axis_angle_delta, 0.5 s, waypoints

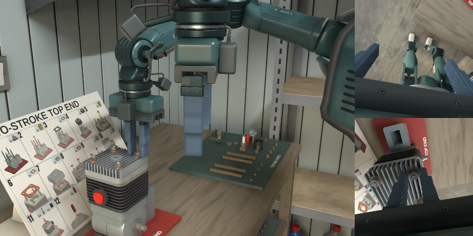R 517 -81 217, 0 1 -100, -94 33 1, 21. L 357 179 359, 0 0 -100, 0 -100 0, 110. Base. Camera 307 642 516, 16 -94 -29, -99 -17 0

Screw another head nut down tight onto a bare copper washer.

right position: 0.0 0.0 0.1; rotation: 0.00 0.00 1.00 37.5
left position: 0.0 0.0 0.0
base: 0.0 0.0 0.0
